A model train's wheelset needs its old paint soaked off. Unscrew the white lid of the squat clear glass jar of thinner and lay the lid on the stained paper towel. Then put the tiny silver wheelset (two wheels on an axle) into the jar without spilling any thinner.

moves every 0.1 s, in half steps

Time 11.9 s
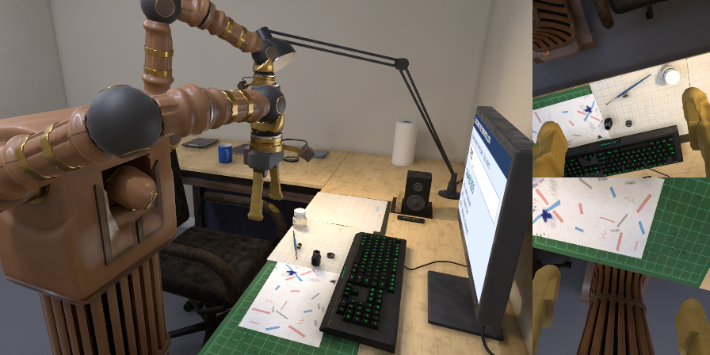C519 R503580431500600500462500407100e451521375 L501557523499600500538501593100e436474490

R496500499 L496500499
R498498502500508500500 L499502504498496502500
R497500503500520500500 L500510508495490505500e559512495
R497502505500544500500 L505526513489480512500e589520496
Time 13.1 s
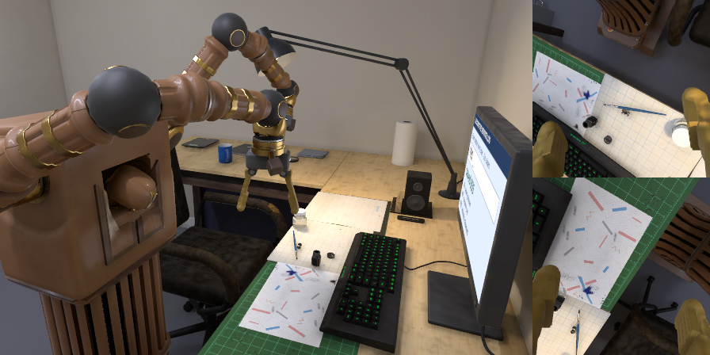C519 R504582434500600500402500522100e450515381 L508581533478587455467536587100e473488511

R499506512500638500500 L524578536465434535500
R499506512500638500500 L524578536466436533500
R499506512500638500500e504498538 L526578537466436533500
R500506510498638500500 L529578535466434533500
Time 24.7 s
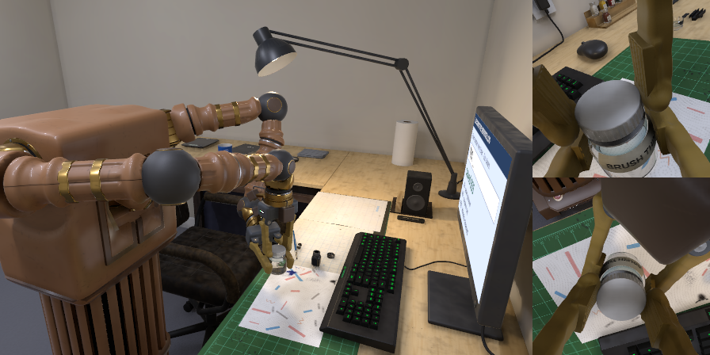C519 R510616450500600500584500554039e460547394 L511625446537532413408500461041e502539525

R496498499500356500500
R496498499500358500500
R496496499500358500500
R496496499500358500500
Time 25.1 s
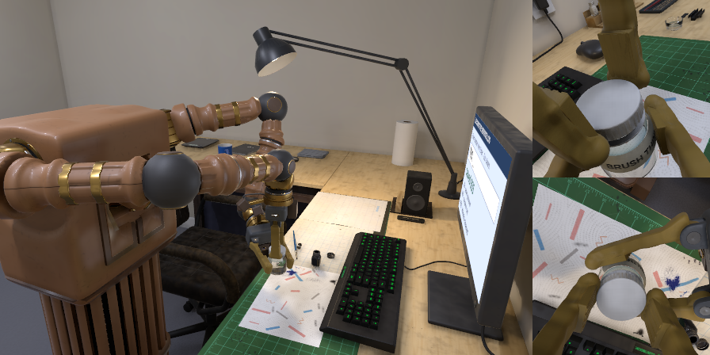C519 R510616450500600500508500600039e460548393 L511625446537532413408499461041e502539525

R496496499500358500500
R496496499500358500500
R496498499500358500500
R496498499500358500500
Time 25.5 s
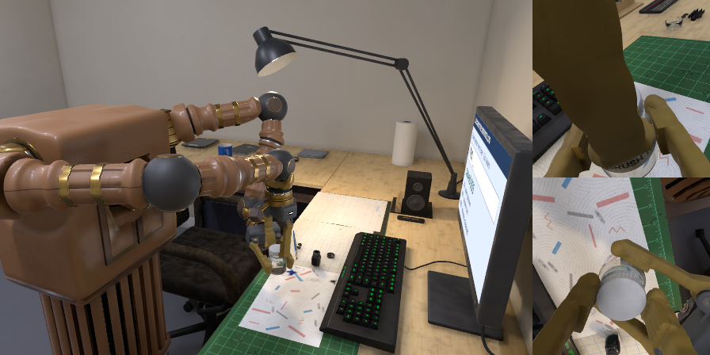C519 R510616450500600500440500580039e460549393 L511625446537532413408499461041e502539525

R496498499500358500500
R496496499500358500500
R496496499498358500500
R496496499498358500500
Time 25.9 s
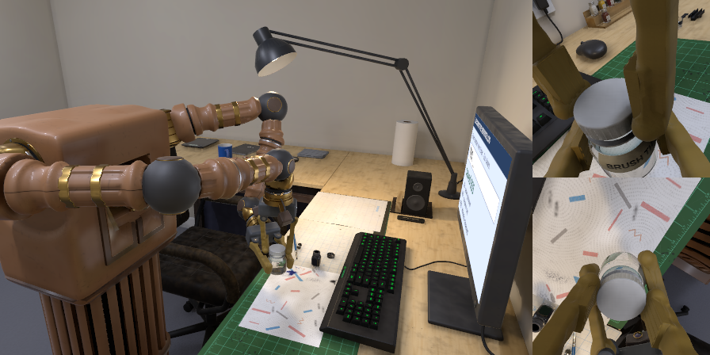C519 R509616450500600500400500501038e460550393 L511625446537532413408499461041e502539525

R496496499498358500500
R496496499500358500500
R496496499500358500500
R496496499498358500500
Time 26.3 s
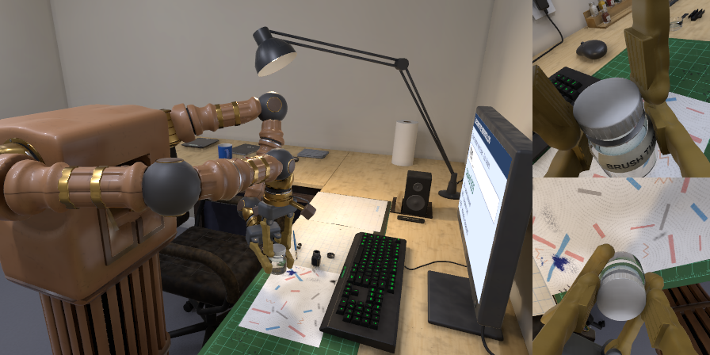C519 R509616450500600501431500427038e460550392 L511625446537532413408499461041e502539525

R496496499498358500500
R496496499498358500500
R496496499498360500500
R496494499498366500500
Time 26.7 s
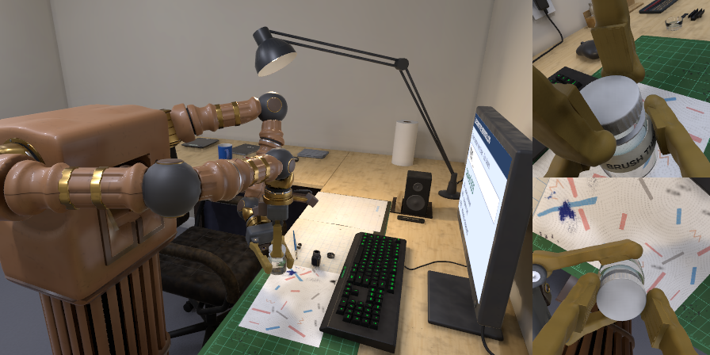C519 R509615450500600500505500400038e460551392 L511625446537532413408500461041e502539525

R496492499500382500500
R496492499500404500500
R496494499500434500500
R496496499500458498500
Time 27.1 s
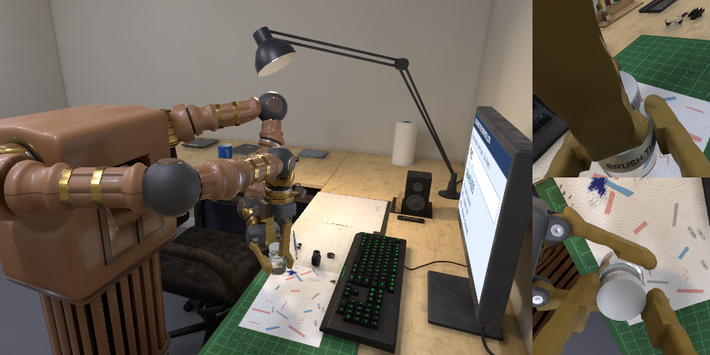C519 R510615450500600500553500415038e460551393 L511625446537532413408500461041e502539525

hold
hold
R495498503500498500500
hold
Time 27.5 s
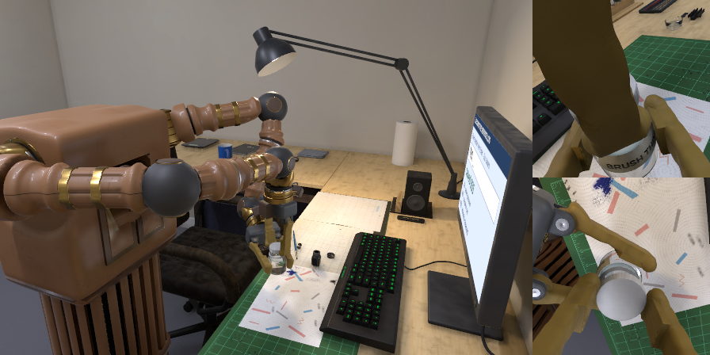C519 R510614450500600500560500420038e460551392 L511625446537532413408500461041e502539525

hold
hold
R494494499
R496492499
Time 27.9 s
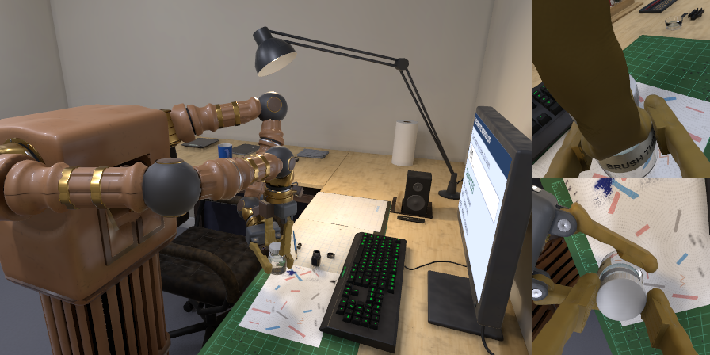C519 R510614450500600500560500420038e460551393 L511625446537532413408500461041e502539525

R496488499500502500500 L497498503
R498486498500504500500 L499498506
R498486498500506500500 L500498516
R501488496500508500500 L502500527
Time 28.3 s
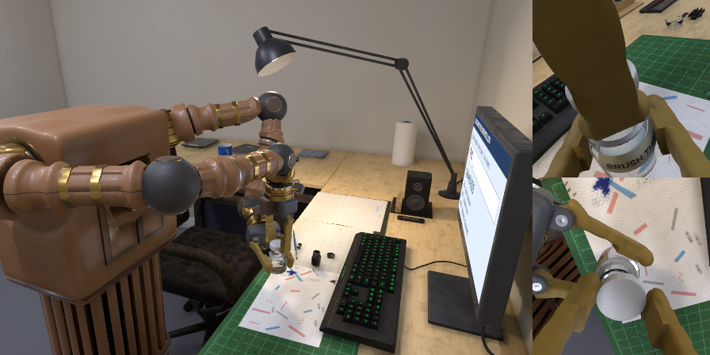C519 R510612450500600500558500419038e460550392 L512625447537532413408500461041e502539526

R501492494500510500500 L506500545
R504496493500514500500 L509500560
R504506493500516500500 L515500577
R504518491500518500500 L518502592
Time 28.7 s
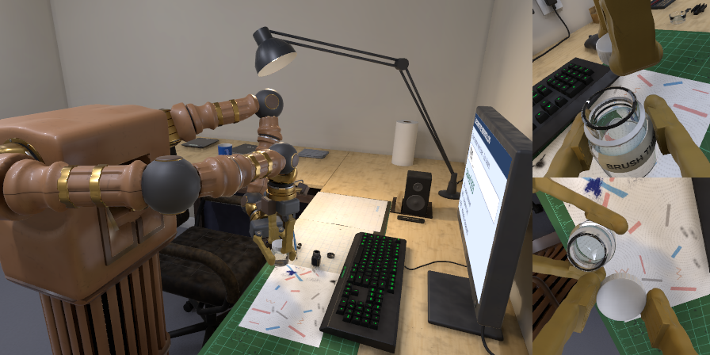C519 R511612448500600500552501414038e460550392 L514625457537532413408500461041e499538533

R504534491498518500500 L522502608
R504546491498518500500 L524502616e478490542
R504560491500518498500 L526502621
R504570491500518498500 L525502623
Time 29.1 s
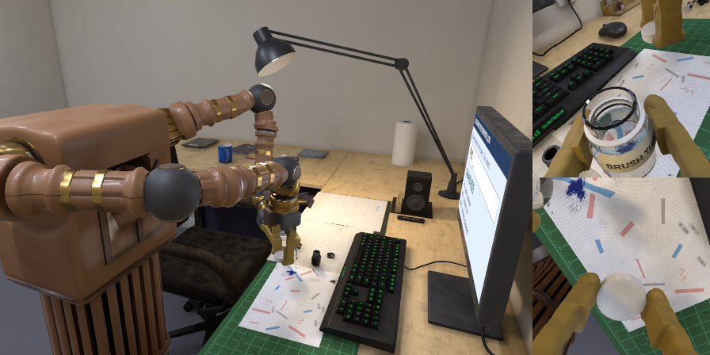C519 R513621447500600500543500409038e460553393 L518626476537532413408500461041e494535544

R504582491500518498500 L525502623
R502586492500518500500 L527500623e490502516
R499584494500516500500 L527500625e496508509
R499576494500512500500 L527502623
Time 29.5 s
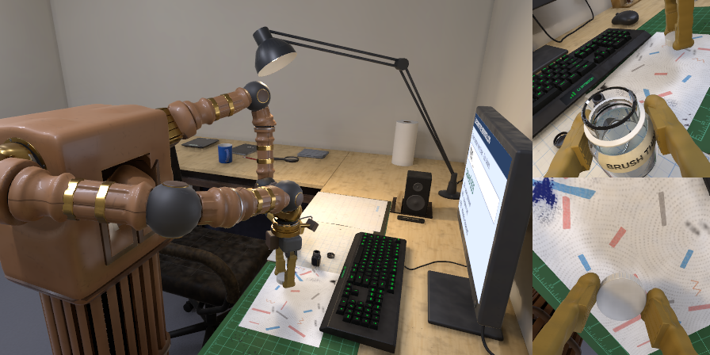C519 R514635445499600500533500406038e460561394 L523627497537532413408500461041e490534550

R499564496500510498500 L527502621
R497550497 L526504619
R497534497 L524508616
R495522497500502500500 L522514610e501550513
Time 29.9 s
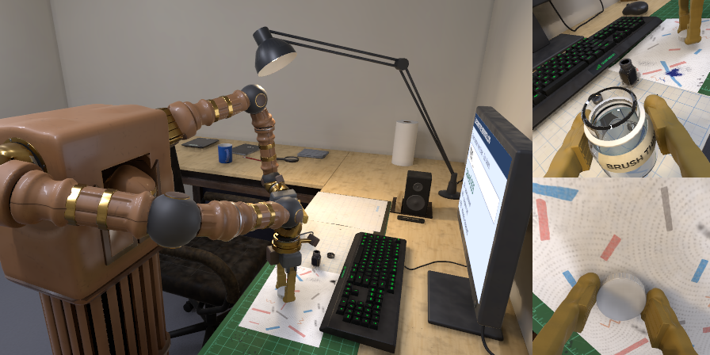C519 R515644445500600500530500405038e459567396 L528628516537532413408500461041e487536554

R494512499 L522522601e504560509
R494506501 L520528593e506572508
R494502501 L517534580
R494498499500500500514 L511538568
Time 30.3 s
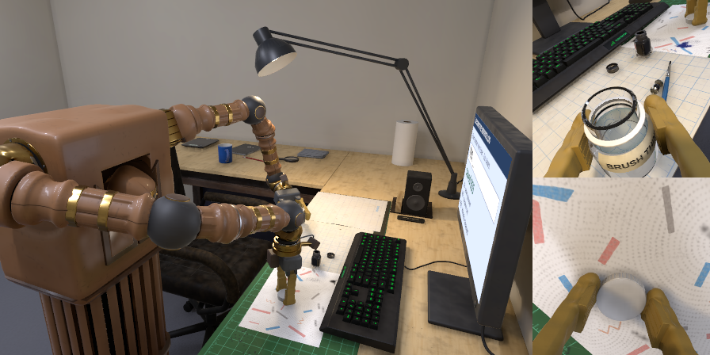C519 R515645445499600500529500404038e458568397 L532633532536532412408500462041e486546558

L508536553
L507532541
L504526528
L502520519
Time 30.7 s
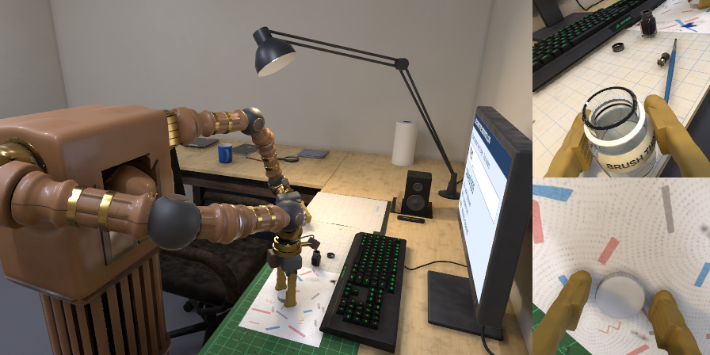C519 R515645445499600500529501404053e458568397 L533639538537532413408500461041e485555559

L500514510500500500500
L497508503
hold
L496500499500500500532
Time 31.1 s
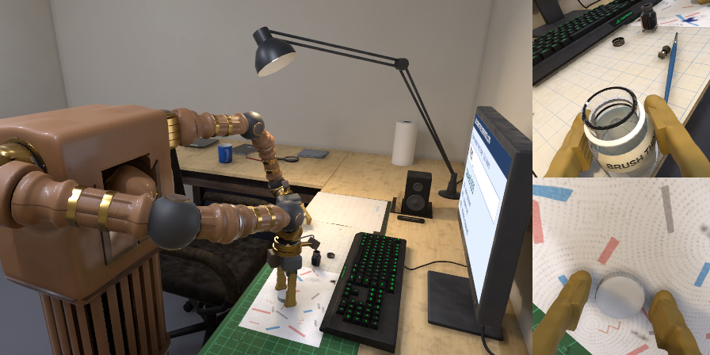C519 R515645445499600500529501404053e458568397 L534641539537531412408500461041e485559559

hold
hold
hold
hold
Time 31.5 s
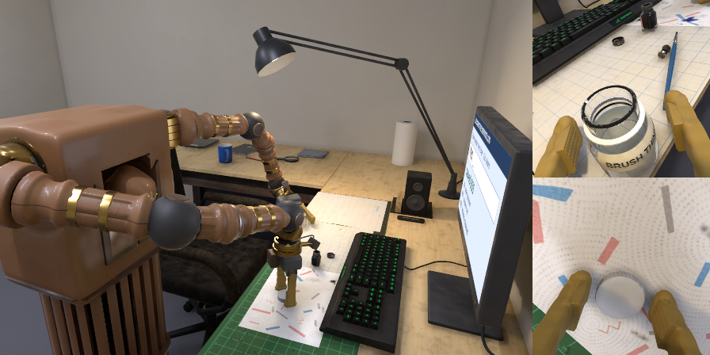C519 R515645445499600500529501404053e458568397 L534641539537531412408500461074e485559559

hold
hold
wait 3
L496494499
hold
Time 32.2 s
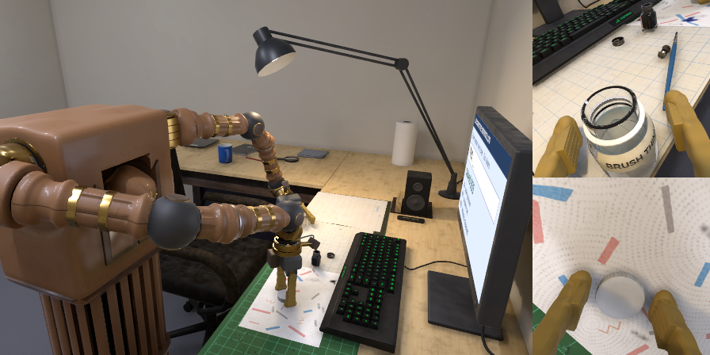C519 R515645445499600500529501404053e458568397 L534641539537531412408500461074e485559559

hold
hold
hold
R494490501 L498486502508500502500
R492480498 L497474503515500506500
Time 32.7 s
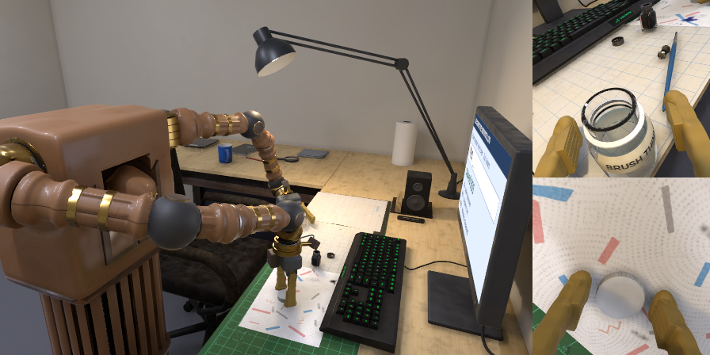C519 R515645445499600500529501404053e458568397 L533641539536533413408500461074e485558559

R488464497 L494452507526500510500
R481450492 L491436510535500516500e531388454
R472436487 L490424508546496523500e541362421
R464426479500500498540 L489424502553490529500e544354389
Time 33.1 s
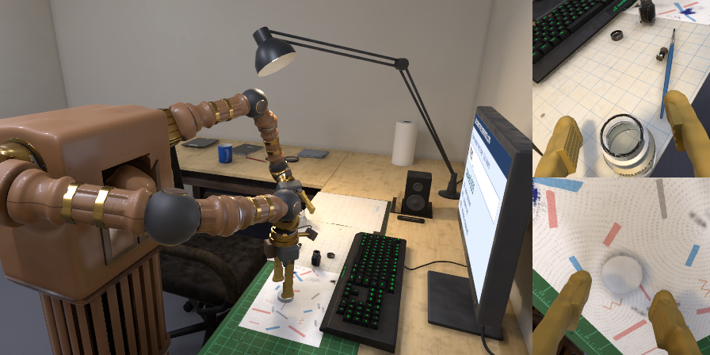C519 R512637444500600500529500404053e459564393 L533631540533554422408499460074e487540555

R453422473500500498540 L490438483554480535500e539362367
R446422469500500500540 L490460465550468540462e537388350
R445430471500500502529 L491486442545456543500e536418334
R452442477 L491506424543448547500
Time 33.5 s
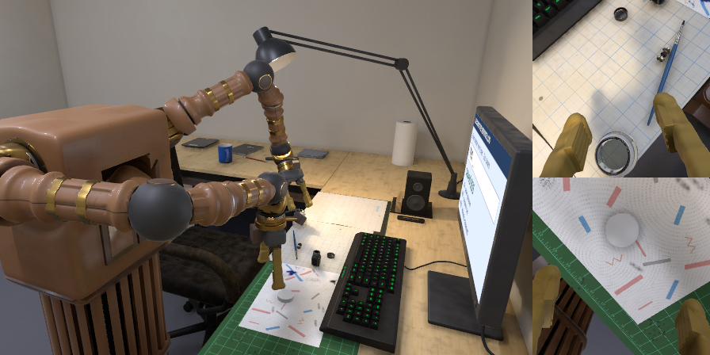C519 R504625439500600501529500404100e459555381 L532625534530580448419493442047e492517534

R465460484 L489518415543444547500
R478474491 L486522411543442547500
R487488495 L486522411543442547500
R492494498 L485520412541442544500
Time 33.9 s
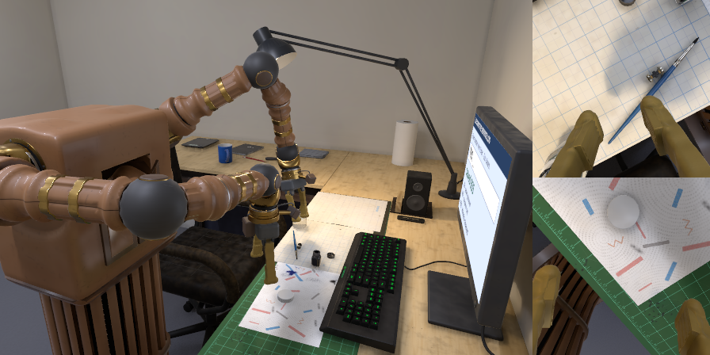C519 R501621437500600500529500404100e458552376 L530629519518596478445491417036e494511503

L487518421536448539500
L489516432531456534500
L491512451523466526500
L491508467514476518500
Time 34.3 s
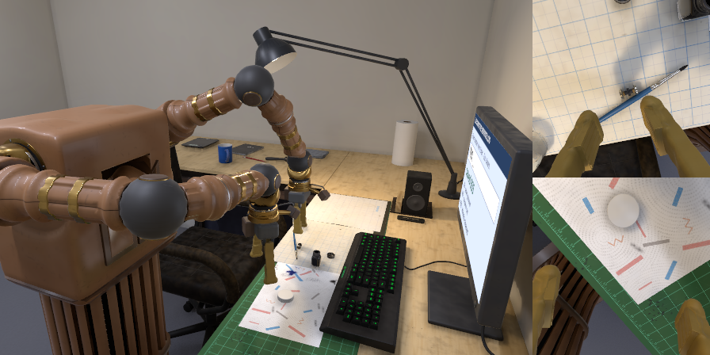C519 R501620437500600500529501404100e458552376 L529631508502600498468499405036e491518474

L493502484
L495500495503494503500
hold
L498498502500500500500
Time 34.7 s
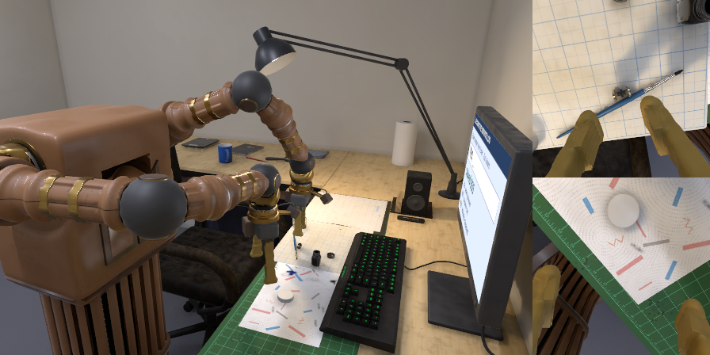C519 R501620437500600500529500404100e458552376 L528632506500600501472501404036e489521469

L498498501
hold
hold
hold
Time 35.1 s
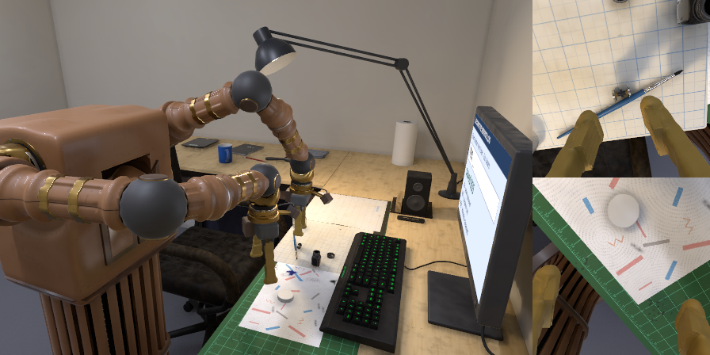C519 R501620437500600500529501404100e458552376 L529631506500600501472500404036e489521469

L497500503
hold
hold
hold
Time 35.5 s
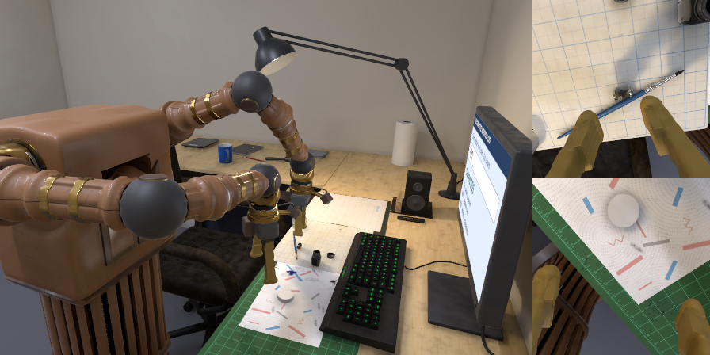C519 R501620437500600500529501404100e458552376 L529632507500600501472500404036e489521469

hold
L498506502500496500492
L500516502500492500500
L502530500500484500500e518554492
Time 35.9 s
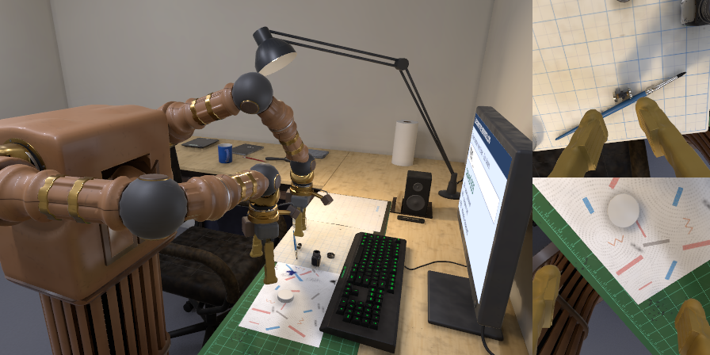C519 R501620437500600500529500404100e458552376 L529633507499600501474500404027e490522469

L506540499498480500500e522562495
L506548499498478500500
L504550499498480498500
L502542498500484498500
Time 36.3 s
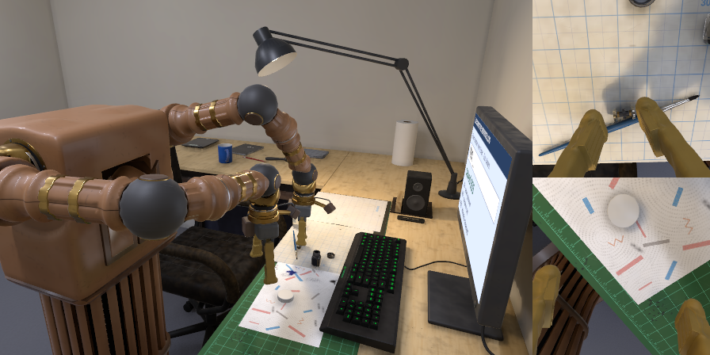C519 R501620437500600500529500404100e458552376 L530641506499600500486500401028e493529469

L500532500
L498518500
L496510501
hold
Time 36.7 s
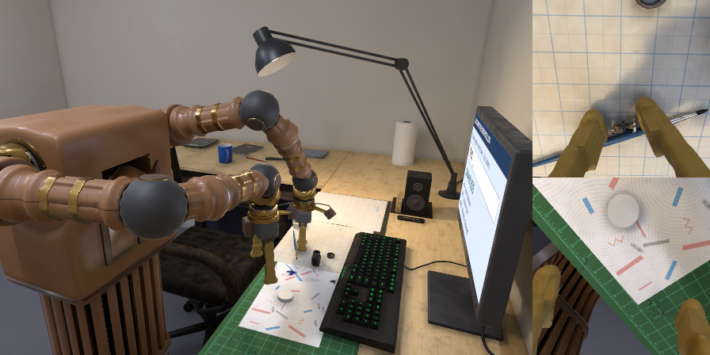C519 R501620437500600500529500404100e458552376 L531645506500600500489500401028e494532470

hold
L498500502
L498500502500500500487
hold
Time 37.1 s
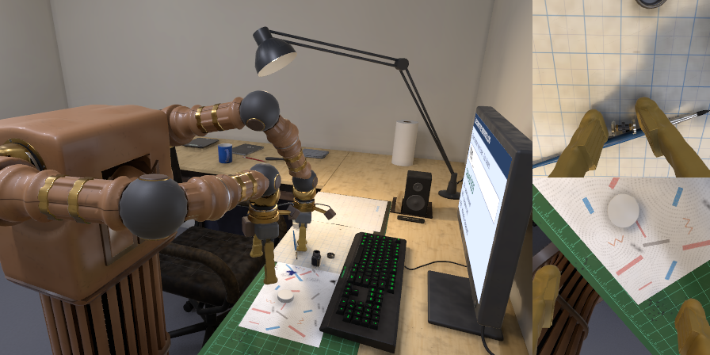C519 R501620437500600500529500404100e458552376 L531645506499600501489500401022e494532470

hold
hold
hold
L495498503498500500493
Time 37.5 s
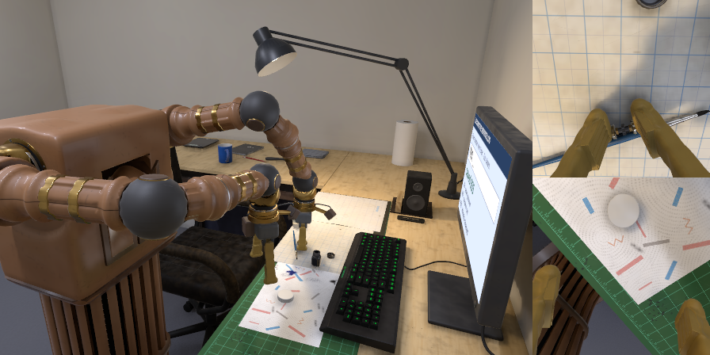C519 R501620437500600500529500404100e458552376 L531645506499600501489501401019e494532470

L495498503498500500504
hold
L498498502
hold
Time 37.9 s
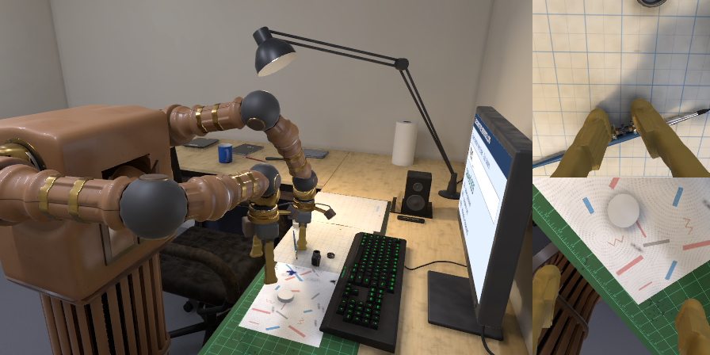C519 R501620437500600500529501404100e458552376 L531645506499600500489500401019e494532470

hold
hold
hold
L496492501
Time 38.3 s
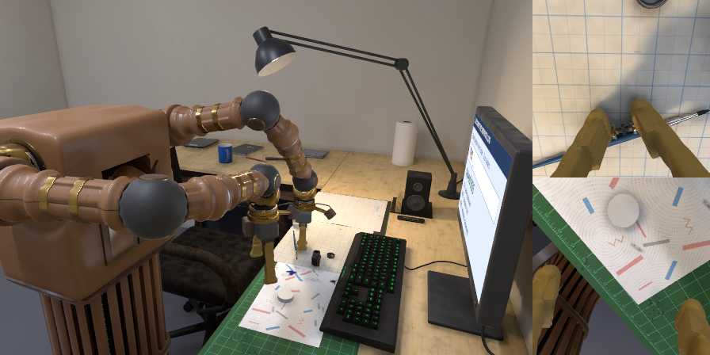C519 R501620437500600500529500404100e458552376 L531645506499600500489500401019e494532470

L497486505
L497470514
L499456524
L501440541
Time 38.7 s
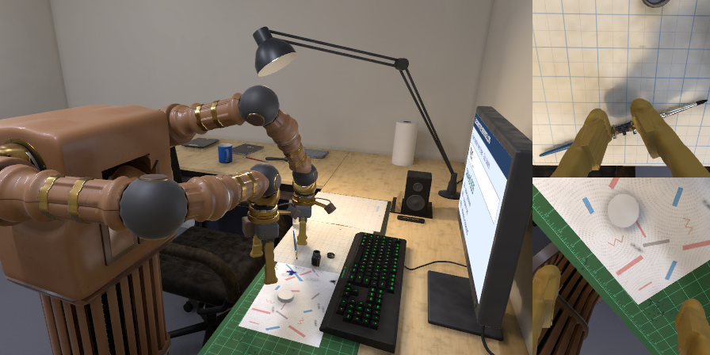C519 R501620437499600500529501404100e458552376 L531640508499600500489500401019e494529471

L503430558
L503428575e508488527
L505434587
L504450597
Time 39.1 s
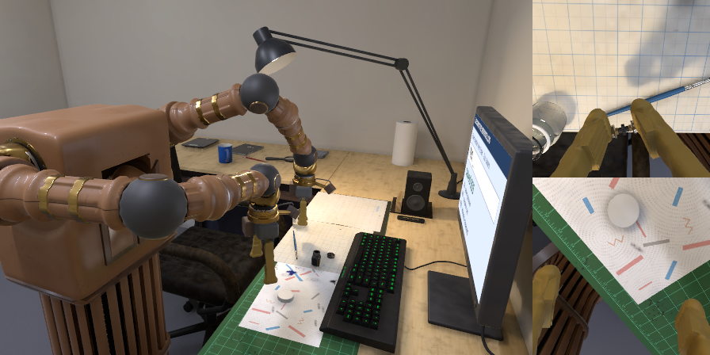C519 R501620437500600500529501404100e458552376 L532629520499600500489500401019e494523476

L507464604
L506480606
L506490600
L504498581
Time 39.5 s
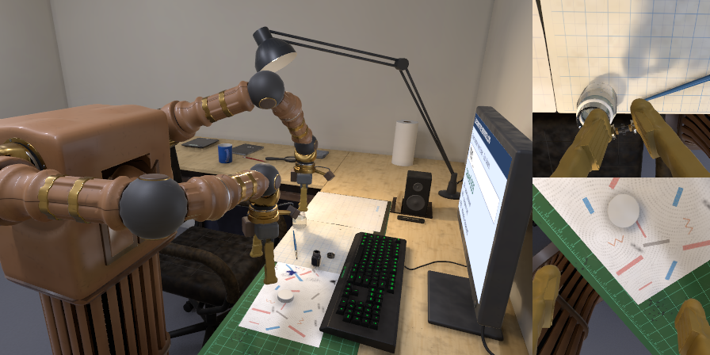C519 R501620437500600500529501404100e458552376 L534625537499600499489499401019e497522488

L503498560502500499500
L500498535
hold
hold
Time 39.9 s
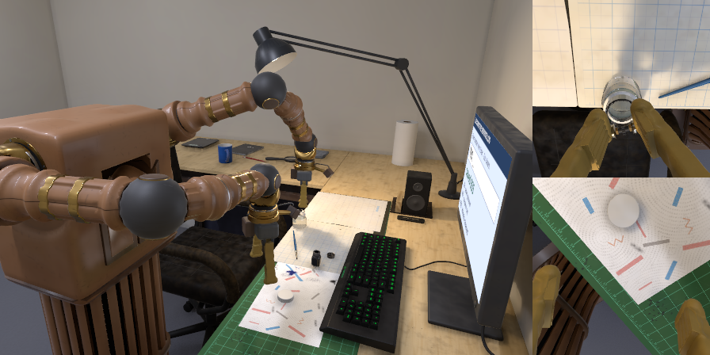C519 R501620437500600500529501404100e458552376 L534625543500600500489500401019e499523494

hold
hold
L498504502
L498508502
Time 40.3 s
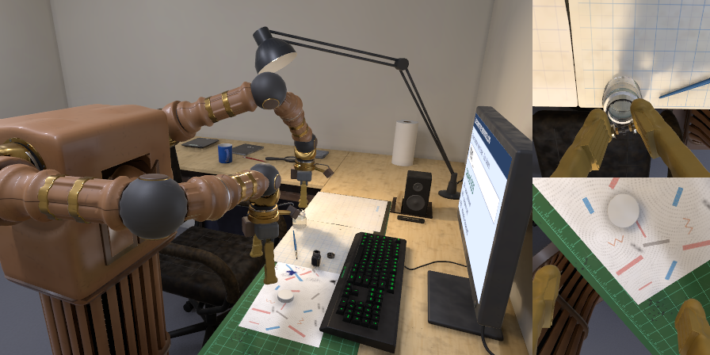C519 R501620437500600500529500404100e458552376 L534626543499600501489500401019e499523494

L497516503
L497520503
L497522503e513542495
L497520503e512540492
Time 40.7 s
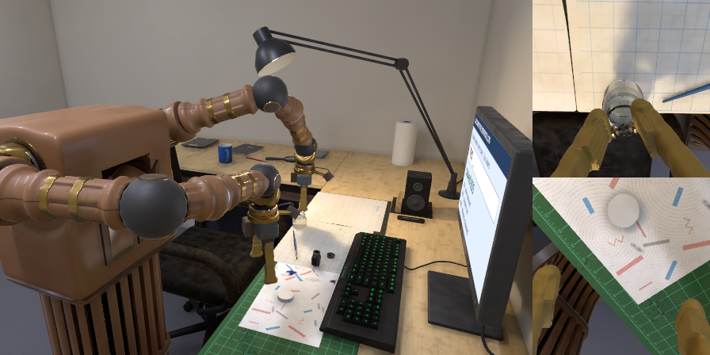C519 R501620437500600500529500404100e458552376 L534629543499600500489500401019e500525495

Le510536492
L496504501500500500514
L496500501500500500512
hold
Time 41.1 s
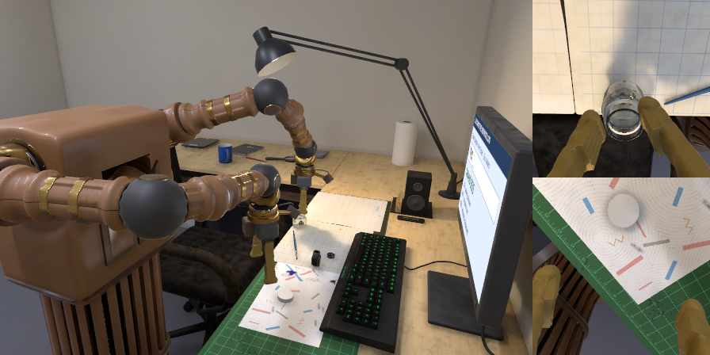C519 R501620437500600500529500404100e458552376 L534631544499600500489500401031e500527495

hold
hold
hold
L498490502
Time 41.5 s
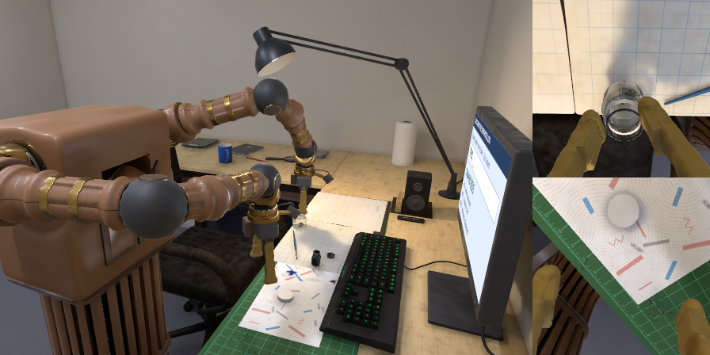C519 R501620437500600500529500404100e458552376 L534631544499600501489500401031e500527495

L496480501
L491462504
L482446506498500498540
L473426510498500498540
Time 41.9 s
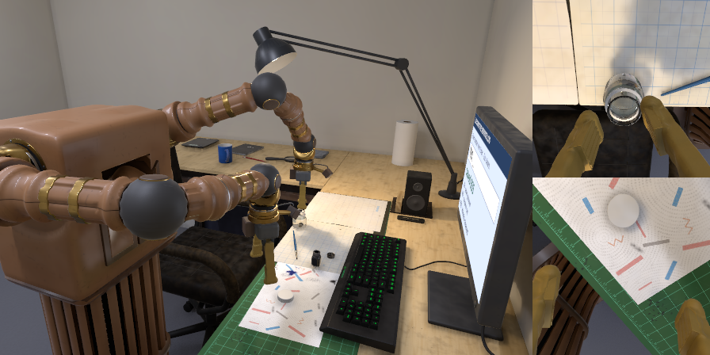C519 R501620437499600500529500404100e458552376 L533625544500600500489500401043e499523494

L464414514500500500540
L461412518500500500540
L461420516500500500528e484472480
L468440513
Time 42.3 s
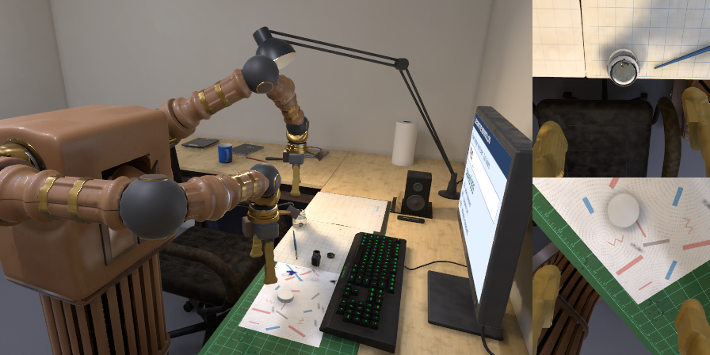C519 R501620437499600500529500404100e458552376 L527611546500600500489500401100e494513493

L475458511
L484478507
hold
hold
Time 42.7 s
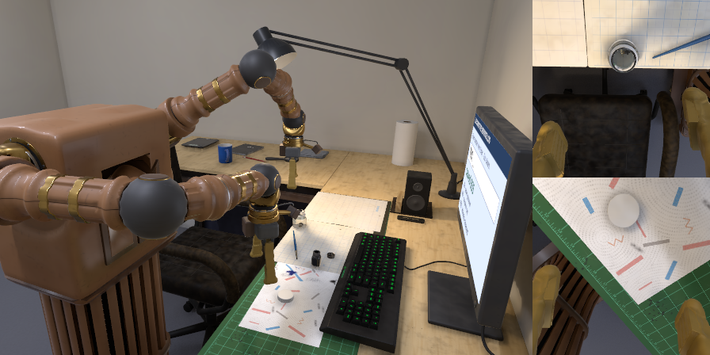C519 R501620437499600500529500404100e458552376 L525607547500600500489500401100e492510493

L498498502
hold
hold
hold
